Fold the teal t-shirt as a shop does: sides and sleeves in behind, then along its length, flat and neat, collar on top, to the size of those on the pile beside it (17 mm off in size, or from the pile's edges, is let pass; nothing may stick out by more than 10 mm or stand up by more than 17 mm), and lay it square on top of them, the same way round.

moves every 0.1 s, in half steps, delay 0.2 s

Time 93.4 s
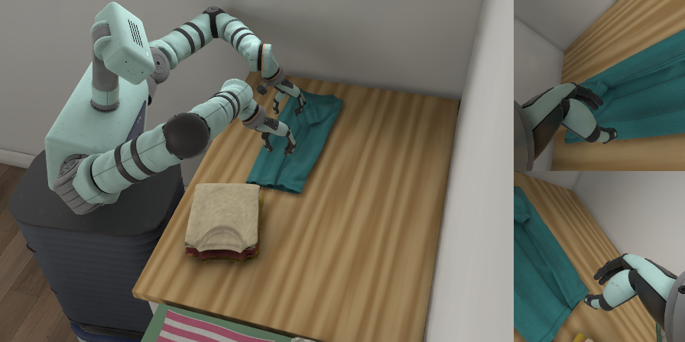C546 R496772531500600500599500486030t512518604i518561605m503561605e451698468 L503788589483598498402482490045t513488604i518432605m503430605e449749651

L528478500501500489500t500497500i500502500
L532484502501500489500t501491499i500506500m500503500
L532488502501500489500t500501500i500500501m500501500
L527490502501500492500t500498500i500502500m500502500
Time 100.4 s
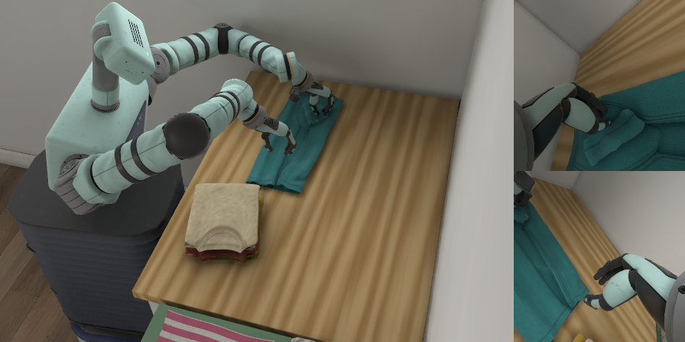C546 R496772531500600500599500486030t512518604i518561605m503561605e451698468 L529797595499600500402499479008t512471604i518450605m504450605e455760645

L499496498t501490497i499507498m500503499
Li500505498
hold
Lt499507502i501495501m500498501
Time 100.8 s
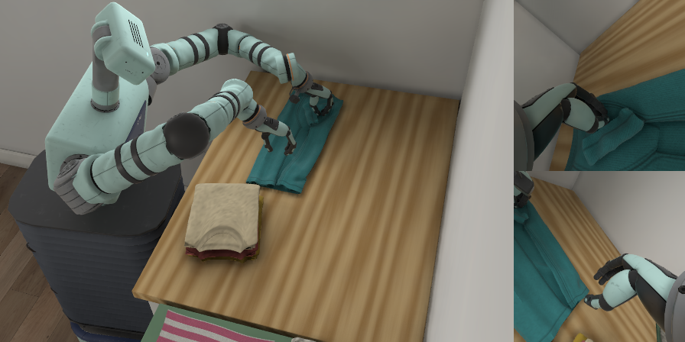C546 R496772531500600500599500486030t512518604i518561605m503561605e451698468 L529798595499600500402499479000t513465602i517455604m504452604e454760645

L496498498
L497496500
Lt500503501i500499501
hold
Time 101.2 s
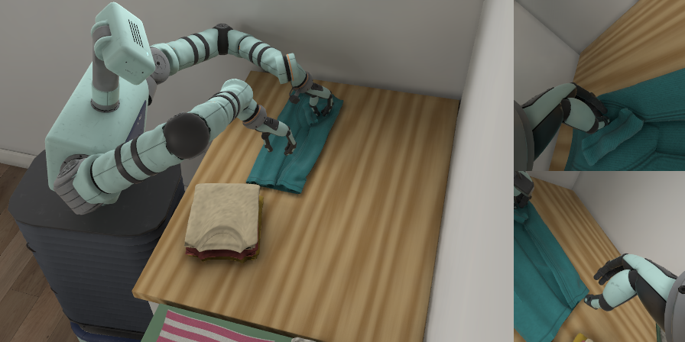C546 R496772531500600500599500486030t512518604i518561605m503561605e451698468 L528798595499600500402499479005t512469604i518451605m504451605e454761645

hold
hold
Li500499500m500499500
L498498497
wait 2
L497498500
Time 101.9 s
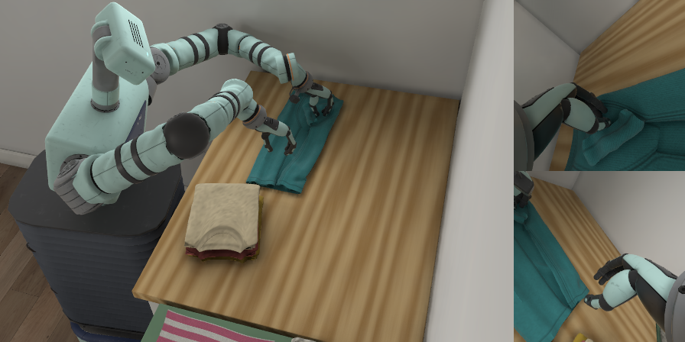C546 R496772531500600500599500486030t512518604i518561605m503561605e451698468 L528798595499600500402499479008t512471604i518450605m504450605e454761645

hold
hold
L499498498
hold
hold
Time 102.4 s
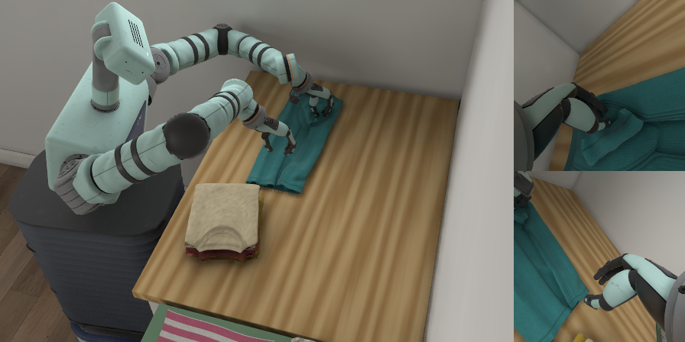C546 R496772531500600500599500486030t512518604i518561605m503561605e451698468 L528798595499600500402499479008t512471604i518450605m504450605e454761645

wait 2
L496498498t500503500i500498500m500497500
L493498498
Lt500505500i500496500m500495500
L493496498t500505500i500496500
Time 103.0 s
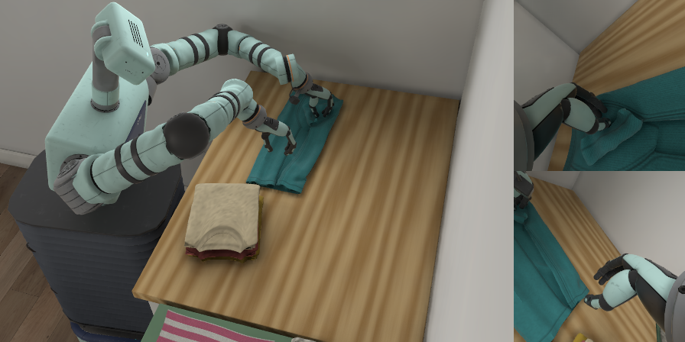C546 R496772531500600500599500486030t512518604i518561605m503561605e451698468 L528799595499600500402499479010t512472604i518449605m504449605e454761645

L492498496t501507500i500494500m500495501
L493498498t501506500i500494500
L493498498t501507500i499493500m500495500
L493498498t500506500i499494500m500495500
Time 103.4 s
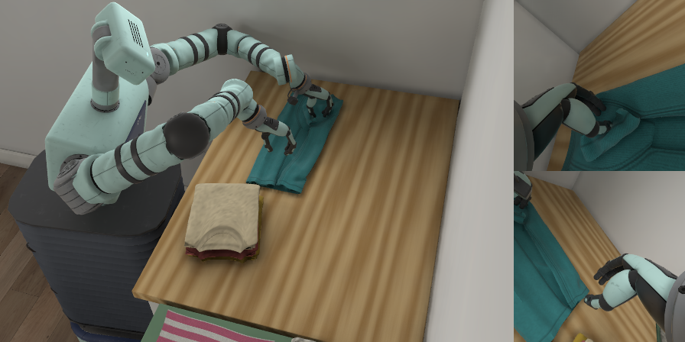C546 R496772531500600500599500486030t512518604i518561605m503561605e451698468 L527799595499600500402499479021t513478604i518444605m504444605e454761646

L493498498t500507500i500493500m500493500
L493498498t500506500i500494500
L493498498t500507500i500493500m500493500
L492498496t500506500m500494500
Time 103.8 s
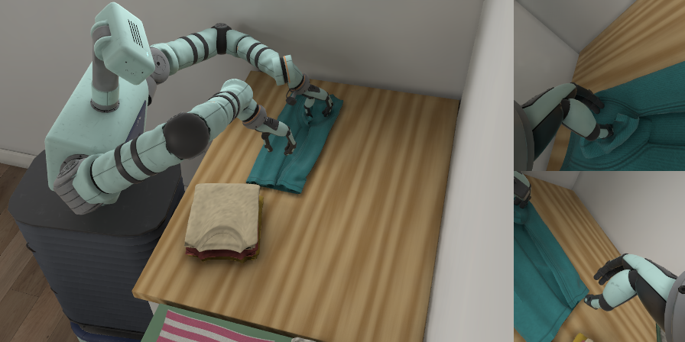C546 R496772531500600500599500486030t512518604i518561605m503561605e451698468 L526799595499600500402499479034t513484604i517437605m504439605e453761646

L492498496t500507500i500494500m500492500
L493498498
L493498498t500506500i501494500m500493500
L493498498
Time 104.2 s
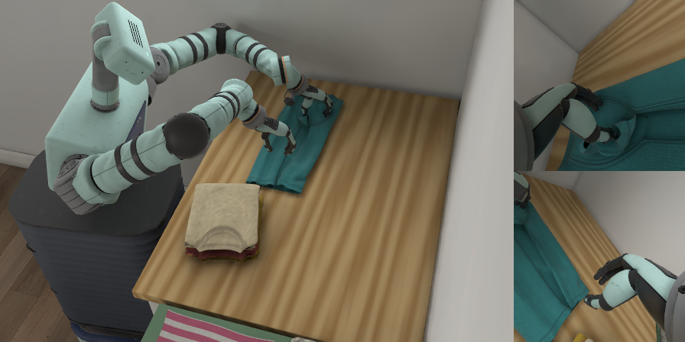C546 R496772531500600500599500486030t512518604i518561605m503561605e451698468 L525799594500600500402499479047t513491604i517431605m503432605e453761646

L493498498t500506500i501494500m500493501
L493498498t500504500i500496500
L493498498t500505500i500495500m500494501
L494500499m500495500
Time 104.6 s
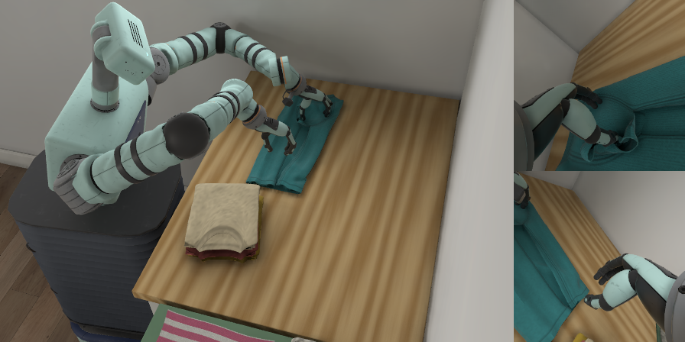C546 R496772531500600500599500486030t512518604i518561605m503561605e451698468 L524799594500600500402500479058t513496604i518425605m503426605e453760647

L494500499t500505500i500496500m500494500
L493498498
L493498498t500505500i500495500m500493500
L493500498
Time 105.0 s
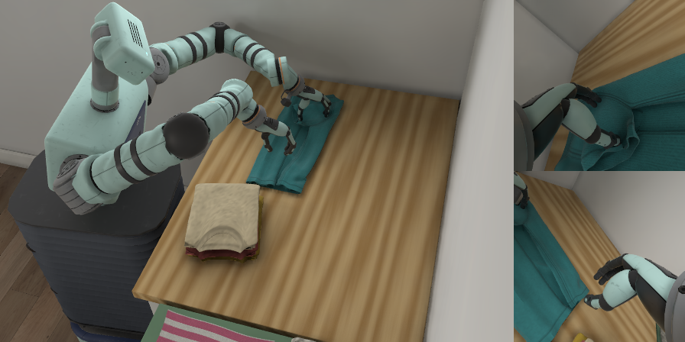C546 R496772531500600500599500486030t512518604i518561605m503561605e451698468 L523799594500600500402500479066t513500604i518421605m504422605e452760647

L493498498t500505499i500495499m499493499
L493498498t500503499
L493500498t500505499i500496499m500493499
L493498498i500497500m500495500
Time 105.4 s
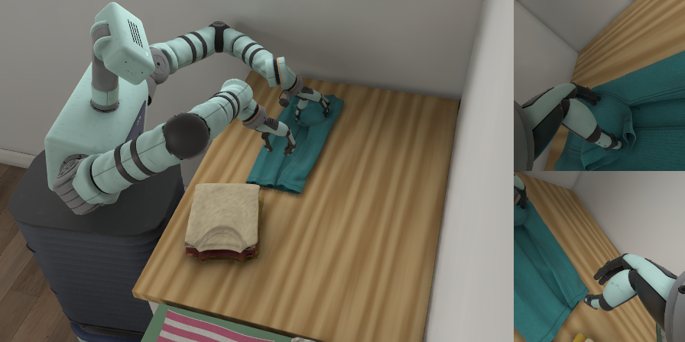C546 R496772531500600500599500486030t512518604i518561605m503561605e451698468 L521799594500600500402500479076t513505604i518416605m503416605e452760648

L493498498t500505499i500496500m500494500
L493500498
L493498498t500504499i500497499m500494500
L493498498i500499499m500496500
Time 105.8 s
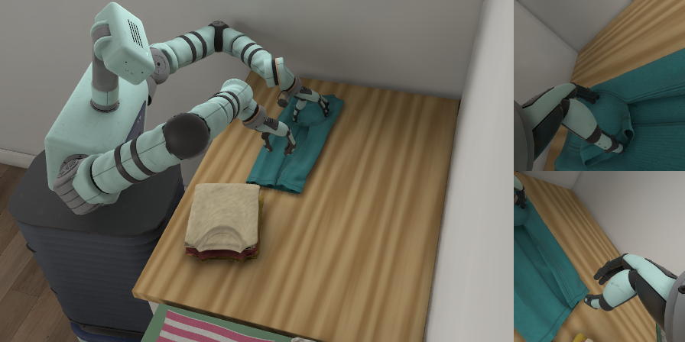C546 R496772531500600500599500486030t512518604i518561605m503561605e451698468 L520799593500600500402500479081t513509603i518411604m503411604e451760648

Lt500499501
Lt500497501m500500501
L497500500i500499499
Lm500501501
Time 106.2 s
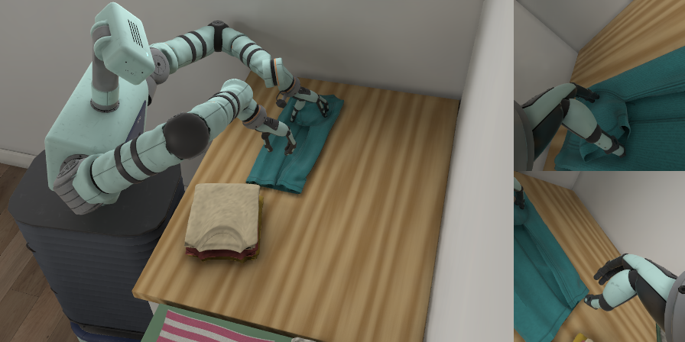C546 R496772531500600500599500486030t512518604i518561605m503561605e451698468 L519799593500600500402500479081t513511603i518412604m503408605e451760648

Li500499499m500502500
Lm500503500
Lm500503500
L498494497t500499501i501500500m500505501
L496486498m500506501
L497474500m500506501
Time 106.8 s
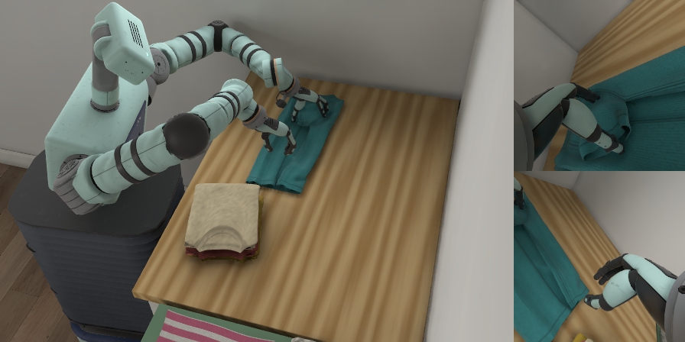C546 R496772531500600500599500486030t512518604i518561605m503561605e451698468 L519799593500600500402500479081t513509603i518413605m504409605e451760648

L497460500i500499500m500504500
L498448497t500497501m500500499
L495442497t500499501i499500500
L493438495500498500500t500498500i499502500m500499500
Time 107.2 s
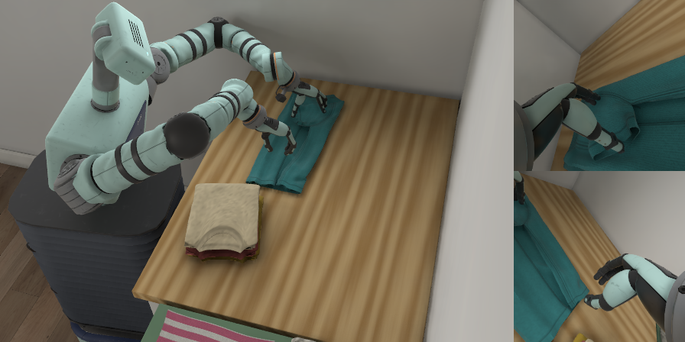C546 R496772531500600500599500486030t512518604i518561605m503561605e451698468 L519793593500600500402500479080t513508604i518414605m504416606e451757649

L492438493500496500500t500493502i500503501m500503501
L490438490500494500500t500498500i500500499m500503500
L487438487500494500500t500496500i500503500m500505500
L484442487500494500500i500509500m500504500
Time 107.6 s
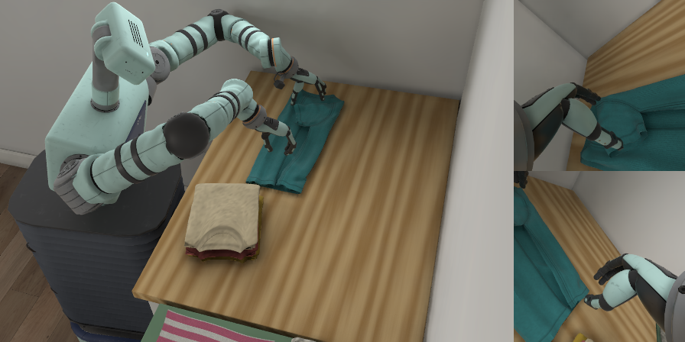C546 R496772531500600500599500486030t512518604i518561605m503561605e451698468 L518780592500600500403500477074t513503605i518416606m504416606e453750648

L484448487500494500500t500498499i500506499m500505500
L484454487500494500500t500497500i500504498m500505500
L487464487501494502500t500496500i500499499m500505500
L490472490500494500500t500495500i500503500m500505500
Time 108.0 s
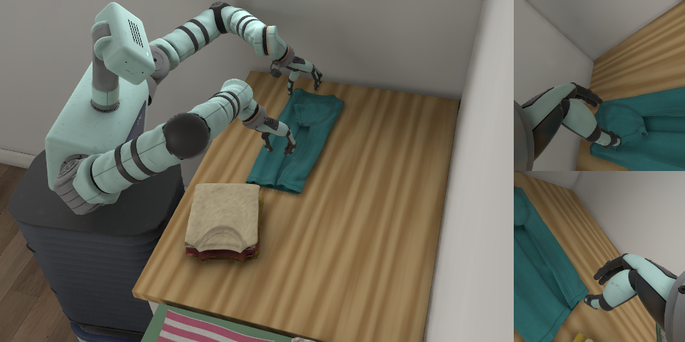C546 R496772531500600500599500486030t512518604i518561605m503561605e451698468 L515769590500600500404500472064t513500605i517425606m504422605e455742647

L491478492500496500500i500504500m500505500
L493484495t500496500
Li500501500m500501500
Lt500486499i500507499m500505499
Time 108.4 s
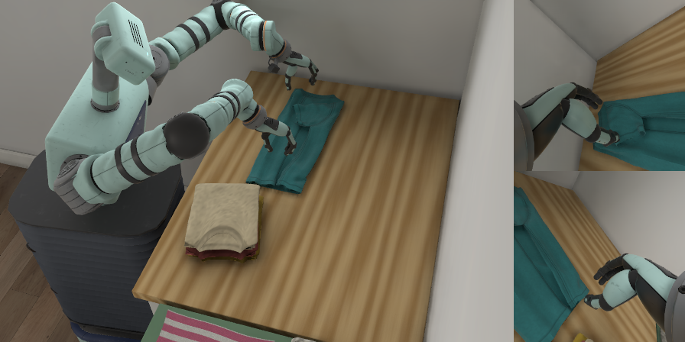C546 R496772531500600500599500486030t512518604i518561605m503561605e451698468 L514763588499600500405499469054t513495605i517428606m504428605e457738645

L498496497t500499500i500501500m500501500
Lt500490499i500507500m500504500
Lt500505500i500497500m500498500
R493500501504502502500
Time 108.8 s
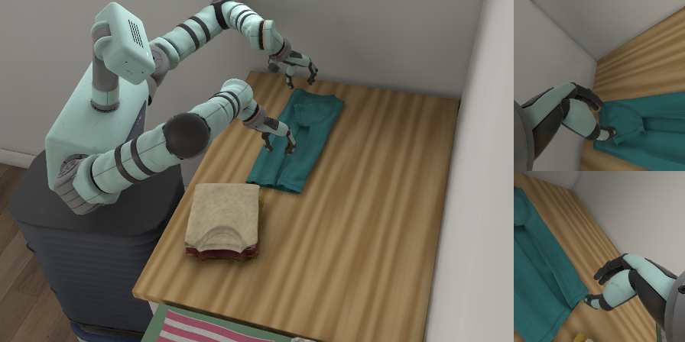C546 R496772531500600500599500486030t512518604i518561605m503561605e451698468 L513763588499600500405499469044t513488605i517432605m504431605e457738645

R485502504509504508500e503506495
R476506509517506515500e503506490
R467508513523510522500e504510486
R459508520530514527500e505512481
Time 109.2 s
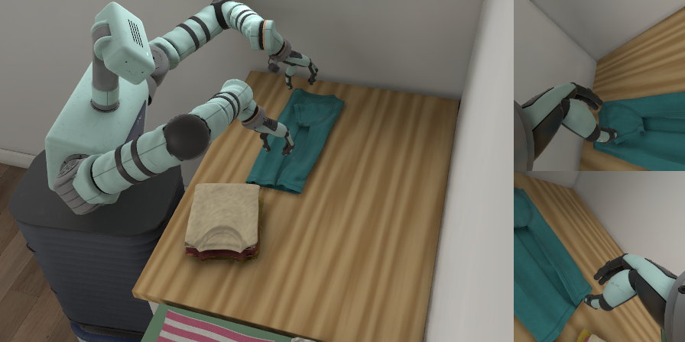C546 R494772533495600505599505484030t512518604i518561605m503561605e452699468 L513763588499600500405499469049t513491604i517429605m504429605e457738645

R452504526536518532500e504512479
R445498531541522539500e503512475
R441488535546528545500e505518471
R437476540552534553500e503518465
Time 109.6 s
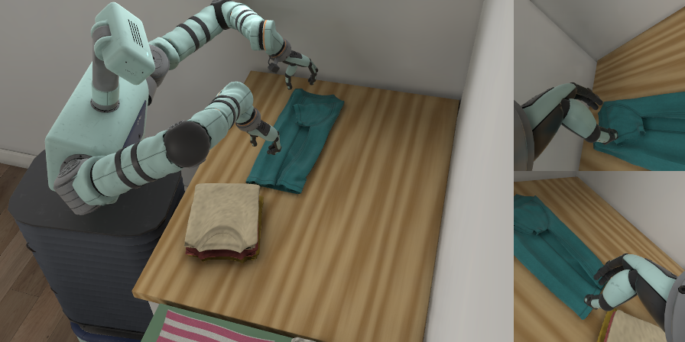C546 R484774539476592531592532477030t512518604i518561605m503561605e452700464 L513763588499600500405499469050t513492604i517429605m504429605e457738645

R441462545556540557500e503522462
R448446544558546563500e502524458
R457430542561550569500e499524454
R472416535562556574500e497526451
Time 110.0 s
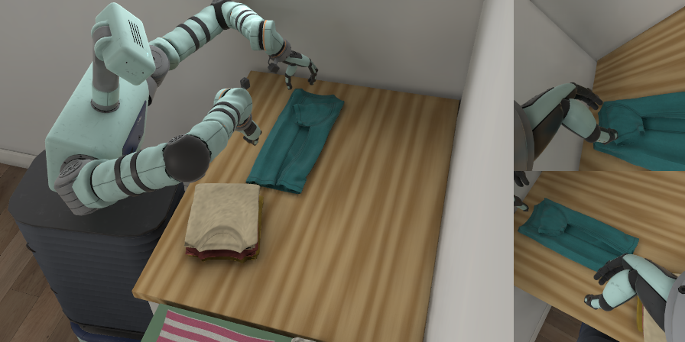C546 R471767550460557571563574476030t512518604i518561605m503561605e452703457 L513763588499600500405499469050t513492604i517429605m504429605e457738645

R492408525562562581500e496532450
R512402511560566588500e494534451
R529404495557566593500e491532451 Le505506496
R547414478555568597500e488530450 Le503506498
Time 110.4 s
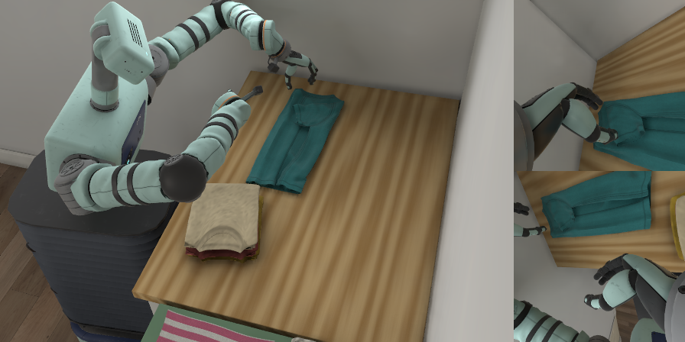C546 R468747558484498599503600503030t512518604i518561605m503561605e451707447 L513763588499600500405499469050t513492604i517429605m504429605e457738645

R558428461552570600500e487530449
R566444445549570599500
R570462431546568596500
R566484422541564593500e480526459
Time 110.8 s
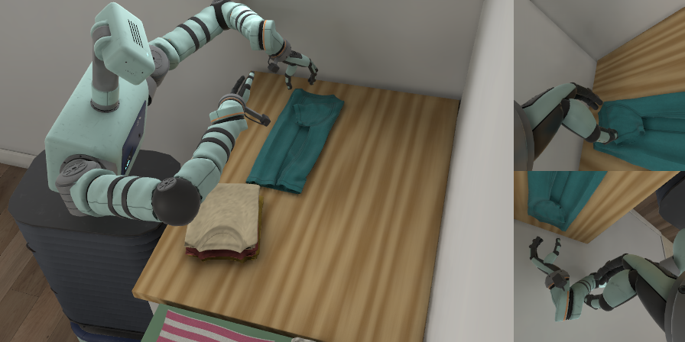C546 R482729551549472582451569553030t512518604i518561605m503561605e448711437 L513763588499600500405499469050t513492604i517429605m504429605e457738645

R553504416535562592500e478522459
R535522416531558593500e476518463
R516538418527554591500e475516466
R498548420522552588500e474514467
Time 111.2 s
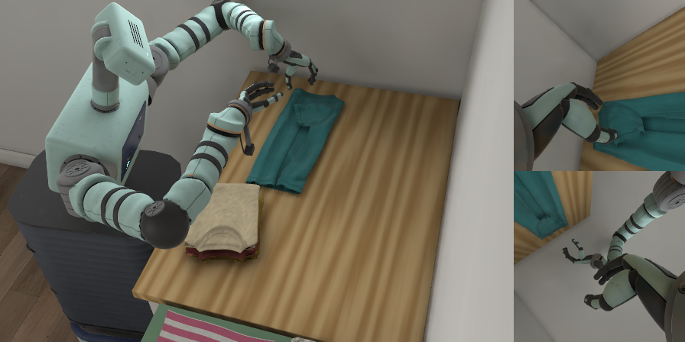C546 R497729533591508542458511590030t512518604i518561605m503561605e442716427 L513763588499600500405499469050t513492604i517429605m504429605e458738645

R481556425516546584500e476518470
R466554435512540580500e476508476
R452552443509536575500e476508476
R443542451505532570500e477506478
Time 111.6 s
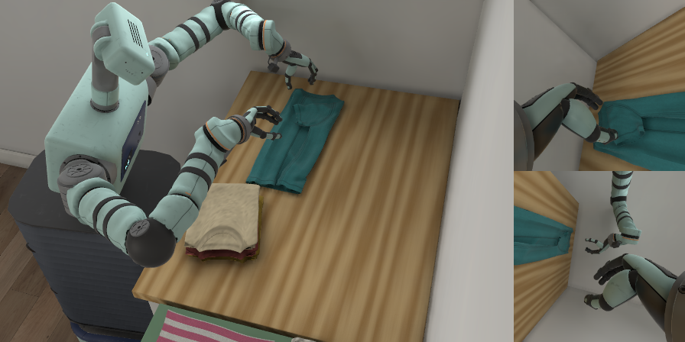C546 R495742515577562514498480598030t512518604i518561605m503561605e436719419 L513763588499600500405499469050t513492604i517429605m504429605e457738645

R438536458503526564500e481508482
R437530466502522557500e481506482
R441522471502518550500e484502490
R444516475499514544500e487504490
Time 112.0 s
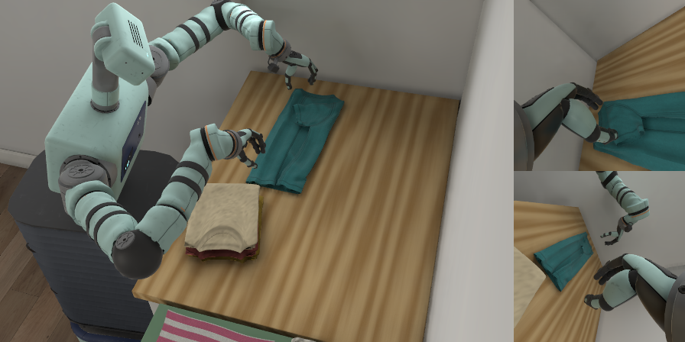C546 R482753504538592503530484594030t512518604i518561605m503561605e430721414 L513763588499600500405499469050t513492604i517429605m504429605e458738645

R449510482497510535500e491506492
R459506487498508527500e493502495
R471504490499504521500e496500498
R482502494498502514500e499504496
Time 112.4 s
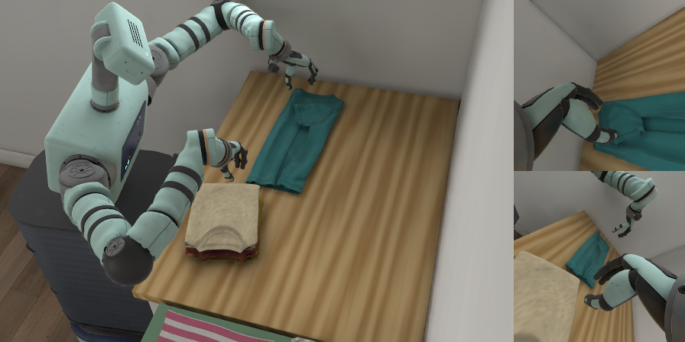C546 R469757498509600501543496590030t512518604i518561605m503561605e426722411 L513763588499600500405499469050t513492604i517429605m504429605e457738645

R490498497e502504499
hold
R497496500500500500500
hold
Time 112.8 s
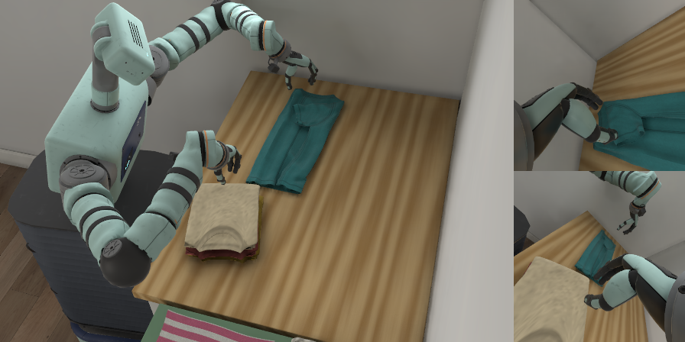C546 R466758497500600500545500589030t512518604i518561605m503561605e425722410 L513763588499600500405499469050t513492604i517429605m504429605e458738645

hold
hold
hold
R498498501
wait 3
L499496493500504500500t500499500i500501500m500501500
L502494486500510500500m500500501
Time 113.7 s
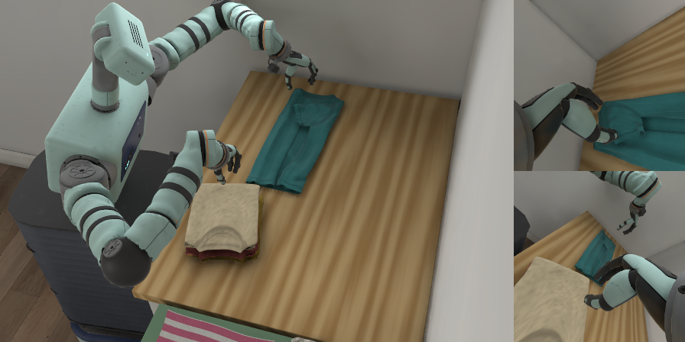C546 R466758497500600500545500589030t512518604i518561605m503561605e425722410 L513763588499600500405499469050t513492604i517429605m504429605e458738645

L504492479500518500500m500501500
L505492471499522498500
L504492463499526498500t500499500i500501500m500502500
L506492459500532500500m499500500
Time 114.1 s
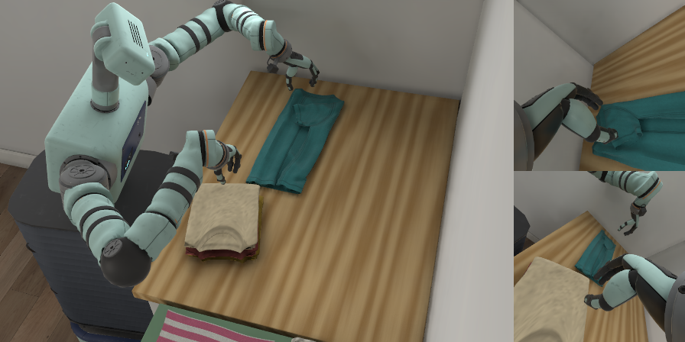C546 R466758497500600500545500589030t512518604i518561605m503561605e425722410 L514763585499600500403499477049t513491604i517430605m504430605e459740644

L506490457502534499500t500495500i500503500m500501500
L503490456499532498500t500498500i500502500m500502500
L503492456499532498500t500496500i500503500
L502492455500532500500t500501500i500501500e523530468
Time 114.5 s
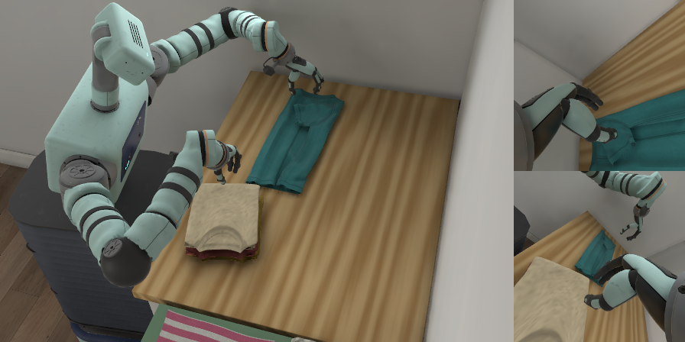C546 R466758497500600500545500589030t512518604i518561605m503561605e425722410 L516761576499600501400499500046t513490604i517431605m503431605e463744640

L499492454500532500500t500501500
L498492456499532498500t500501500m500501500
L498492456499532498500
L495494455500532500500t500499500
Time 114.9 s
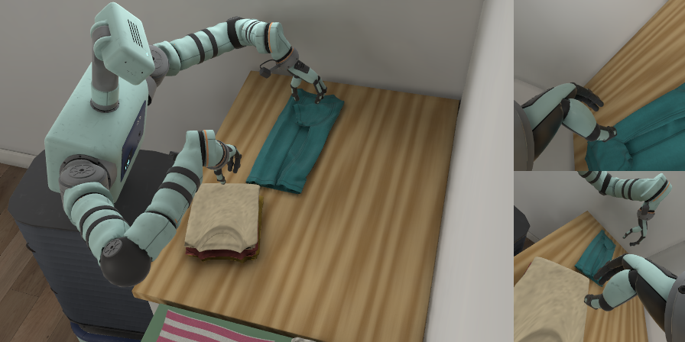C546 R466758497500600500545500589030t512518604i518561605m503561605e425721410 L517760566500600501403499524042t513488604i517433605m503433605e468748633

L491494453500532500500t500495500i500503500m500501500
L491494453499532498500t500499500i501500500
L489496455499532498500t500496500i500503500m500502500e517524463
L485496456500532500500t500501500i500501500m500501500e516522462
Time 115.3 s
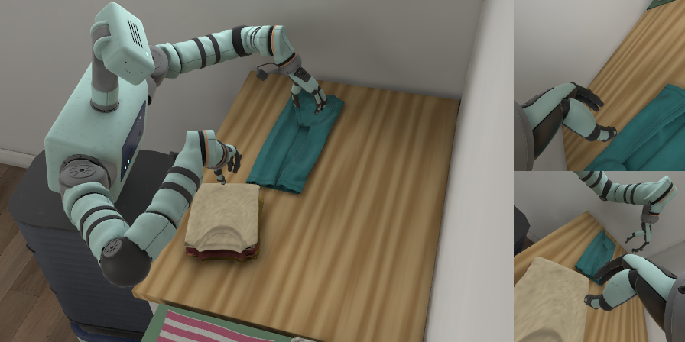C546 R466758497500600500545500589030t512518604i518561605m503561605e425721410 L516759556500600501412500548041t513487604i517434605m504434605e472752627

L482496455500532500500
L484496454498532501500t500501500
L484496454500534500500
L483496453499534498500t500499500
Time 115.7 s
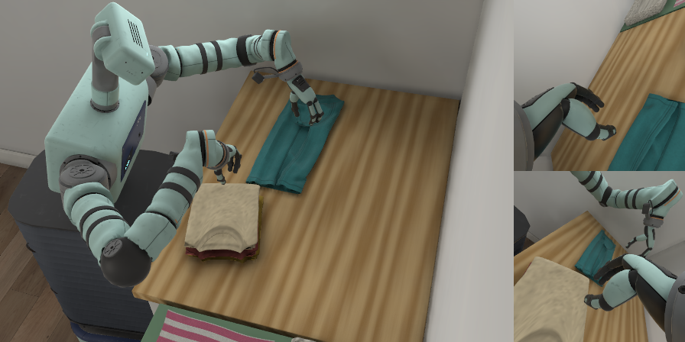C546 R466758497500600500545500589030t512518604i518561605m503561605e425721410 L514759546500600500427500568038t513486605i518436605m504435605e475755619

L481498451499532498500m500501500
L480498452500532500500m500501500
L478496451500532500500i500501500e511512450
L480496449498532501500i500500501
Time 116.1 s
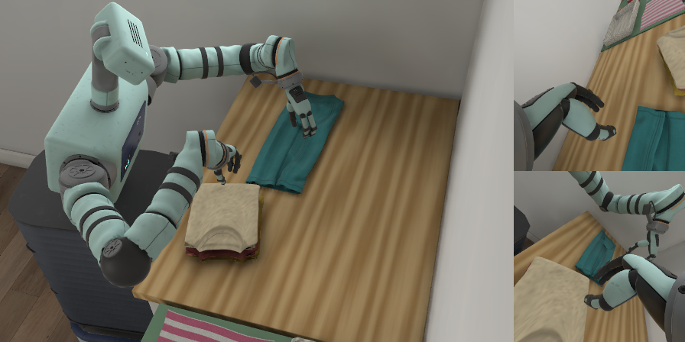C546 R466758497500600500545500589030t512518604i518561605m503561605e425721410 L511759535501600500447500584038t513486605i518436605m504435605e478757611

L480496449498532501500t500495500i500503500m500501500
L480498449500532500500t500499500i500501500
L479498448500532500500
L478496446499532498500t500501500m500501500
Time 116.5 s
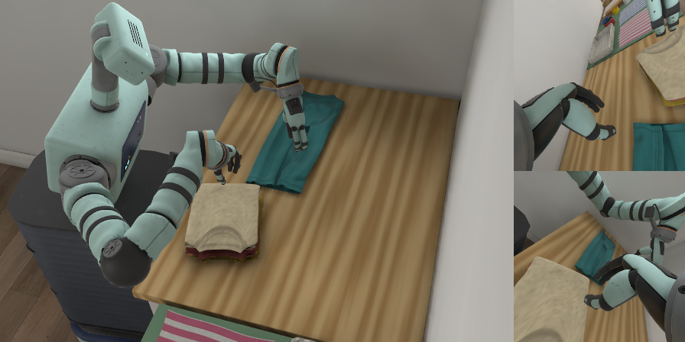C546 R466758497500600500545500589030t512518604i518561605m503561605e425721410 L507759523500600500469500595036t513485605i518436606m504436605e480758601

L476496448499532498500e502504442
L476496448500532500500t500499500i500501500e500502439
L476496445500532500500
L476498445499532498500
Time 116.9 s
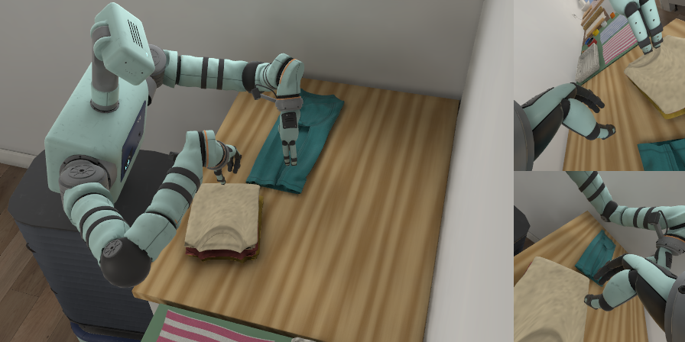C546 R466758497500600500545500589030t512518604i518561605m503561605e425721410 L502759511500600500494500600034t513484605i518437605m504437605e481758589

L475498446499532498500
L475496446500532500500i500501500
L474496449500528500500m500501500
L475498453499524498500
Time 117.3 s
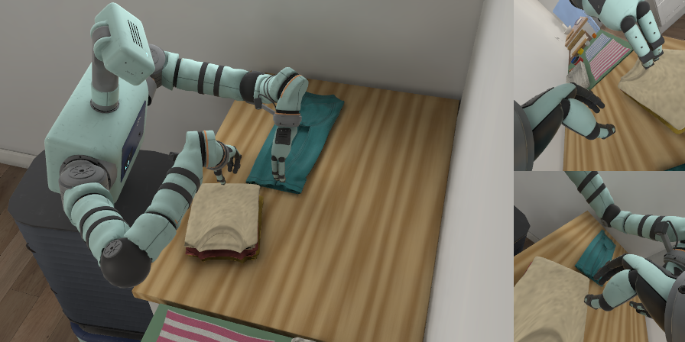C546 R466758497500600500545500589030t512518604i518561605m503561605e425721410 L497759498500600500519500598033t513483605i518438605m504437605e481756576

L478496463497522500500
L483496473498518501500i500499500
L487496480500512500500
L492496486499508498500
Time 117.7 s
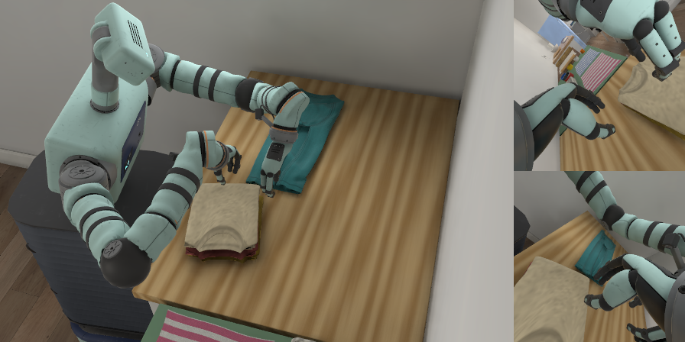C546 R466758497500600500545500589030t512518604i518561605m503561605e425721410 L492759487500600500539500592032t513483605i518439605m504438605e479752565

L495498494
hold
L498496504500500500500
L498496504
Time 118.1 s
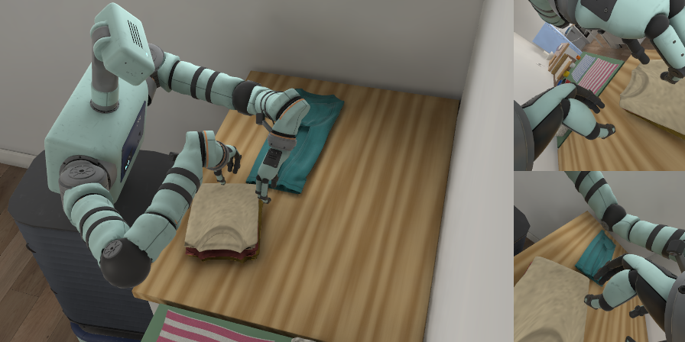C546 R466758497500600500545500589030t512518604i518561605m503561605e425721410 L491759484500600500545500589033t513483605i518438605m504438605e477751561

B500501501
B503509508
B507523521
B511537533
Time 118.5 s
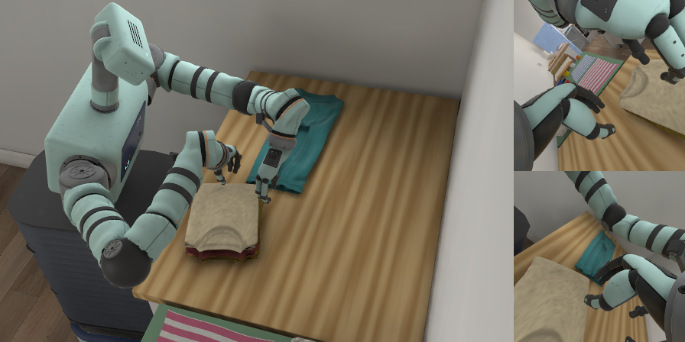C546 R466758497500600500545500589030t512518604i518561605m503561605e425721410 L491759484500600500545500589033t513483605i518438605m504438605e477751561

B512545540
B512545540
B511537533
B507522521
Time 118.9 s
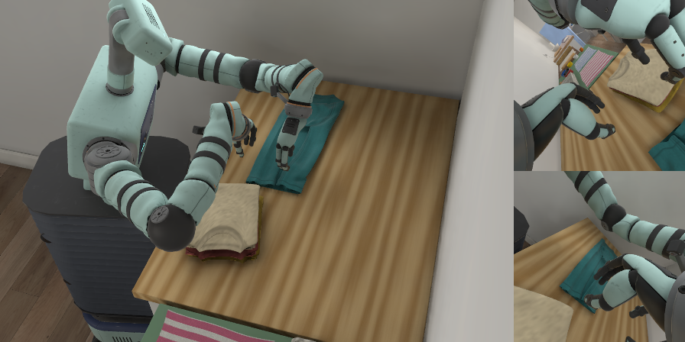C546 R477758525500600500535501594030t512518604i518561605m503561605e444721431 L504760515500600500535500594033t513483605i518438605m504438605e481751585

hold
hold
hold
hold
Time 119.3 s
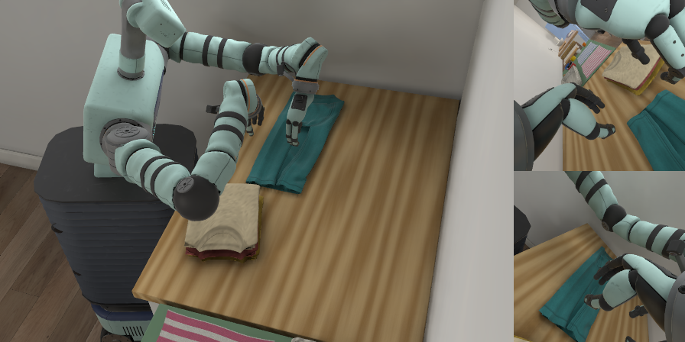C546 R481758538500600500531500595030t512518604i518561605m503561605e454721445 L508759529500600500530500595033t513483605i518438605m504438605e482751602

hold
hold
hold
hold
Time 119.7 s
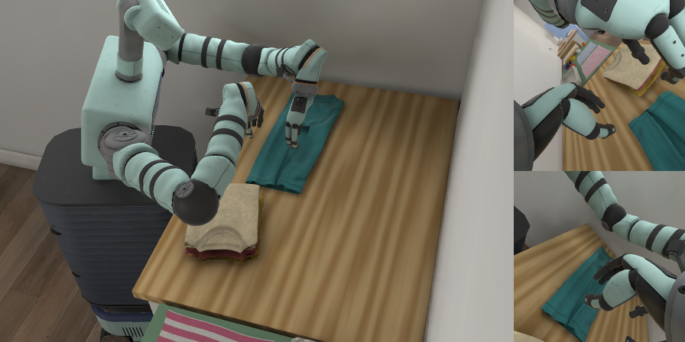C546 R481758537500600500531500595030t512518604i518561605m503561605e455721445 L508759528500600500530500595033t513483605i518438605m504438605e482751601

hold
hold
R497506502 L497504502
R497516500 L496514501500502500500e500506503
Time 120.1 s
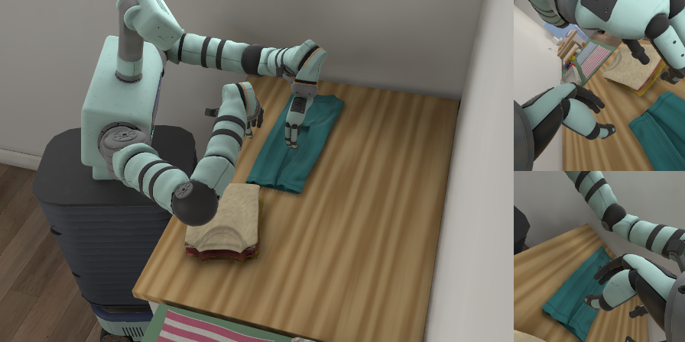C546 R481758537500600500531500595030t512518604i518561605m503561605e455721445 L507759527500600500530500595033t513483605i518438605m504438605e482751601

R495526497500502500500 L493524498e501508507
R493536495500504500500 L492532496500502500500e498518504
R495544494 L491542495e494528499
R496550495500502500500 L491548495500504500500
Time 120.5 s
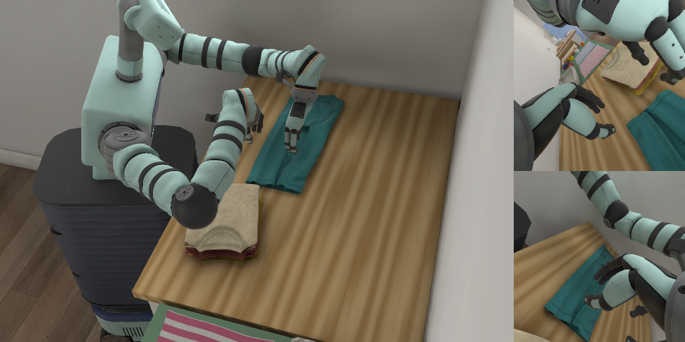C546 R480763536500600500532500595030t512518604i518561605m503561605e454723444 L507764527500600500531500595033t513483605i518438605m504438605e482752602

R496552495500504500500 L492550496
R493552495 L492550496
R495552497 L492550496
R495552497 L495550497
